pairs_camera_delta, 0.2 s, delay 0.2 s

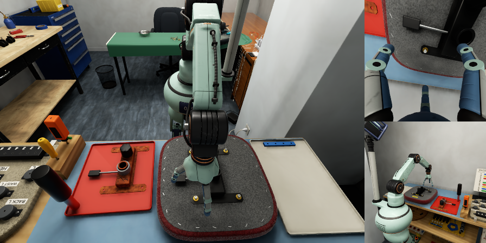R 48 197 533, -1 74 68, 97 18 -18, 140, tips 0 -77 148, 68 39 148, -68 39 148. Base. Camera 679, 1 -73 -68

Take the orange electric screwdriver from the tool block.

position x=-11 y=-6 z=+2 rotation rx=-0.4 ry=+1.3 rz=+0.8 grip=-7 thumb thumb_x=+0 thumb_y=+7 thumb_z=-1 index index_x=-7 index_y=-4 index_z=-2 middle middle_x=+7 middle_y=-4 middle_z=-2 | base forward=+0 left=+0 turn_left=+0.0
